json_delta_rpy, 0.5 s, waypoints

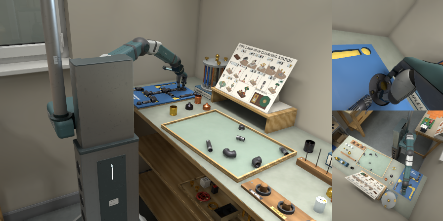R 389 -696 29, 2 0 -100, 39 -92 0, 17, tips 14 22 124, 15 65 125, 6 45 63. Base. Camera -1264 369 743, 79 -45 -41, -49 -87 3

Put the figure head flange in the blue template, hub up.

{"arm": {"position": {"x": 0.5, "y": 0.2, "z": 0.9}, "grip": 0.64, "thumb": {"thumb_x": 1.0, "thumb_y": -27.6, "thumb_z": 0.0}, "index": {"index_x": -0.2, "index_y": 34.0, "index_z": -0.1}, "middle": {"middle_x": 0.0, "middle_y": 0.2, "middle_z": 7.4}}, "base": {"forward": 0.1, "left": 0.0, "turn_left": 0.0}}
